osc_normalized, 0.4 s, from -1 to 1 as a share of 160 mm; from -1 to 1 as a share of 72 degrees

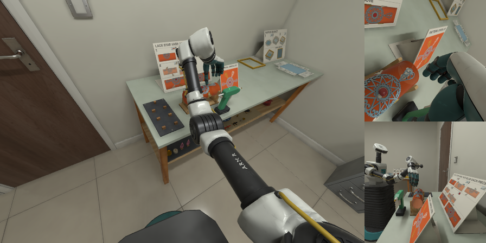R 670 -392 194, -9 -21 -97, 60 -79 12, 72, tips 15 3 124, 21 90 125, 4 92 125, -12 93 121, -27 91 108. Base. Camera 167 -32 501, 62 -27 -74, -34 -94 6

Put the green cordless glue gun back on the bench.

[-0.289, -0.248, 0.083, -0.026, 0.077, 0.546, -0.45, 0.001, -0.006, 0.001, 0.000, 0.000, 0.000, 0.000, -0.024, 0.001, 0.000, 0.000, 0.000, 0.000, 0.000, 0.000, 0.000, 0.000, 0.000]
